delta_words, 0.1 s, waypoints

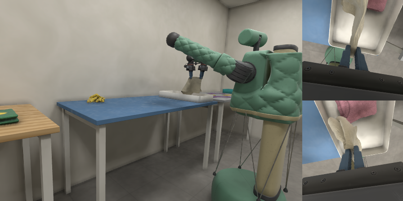R 428 -7 1839, 8 99 -9, 72 1 70, 8. L 511 -8 1754, -9 99 9, 72 0 70, 13. Base. Camera 1040, 1 14 99, 100 -4 0

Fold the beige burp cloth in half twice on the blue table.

R right 1 up 1 tipaway 0 close 2 L right 1 up 1 cw 1 close 6 B501481500
